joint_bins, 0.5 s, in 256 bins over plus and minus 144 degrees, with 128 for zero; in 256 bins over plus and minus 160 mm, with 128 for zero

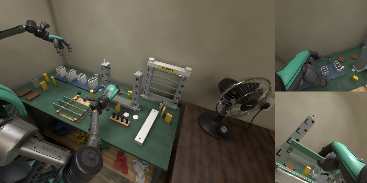R joints 45 52 -67 108 -49 -39 108, 600 -129 170, 79 20 -58, 56 14 81, 0, tips 15 40 124, 24 55 125, 6 56 124, -10 43 56, -22 41 51. L joints 48 79 -26 117 73 -66 63, 518 300 318, 15 -42 -89, -94 -34 0, 65, tips 15 -6 124, 24 -86 125, 6 -87 125, -10 -41 66, -22 -39 59. Torso joints 253. Base. Camera 121 -642 721, 65 45 -62, 63 -77 10

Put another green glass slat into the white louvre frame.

128 125 128 125 127 129 129 0 128 128 128 128 128 128 128 128 128 128 128 128 128 128 128 128 128 128 128 128 128 128 174 128 128 128 128 128 128 128 128 128 128 128 128 128 128 128 128 128 128 128
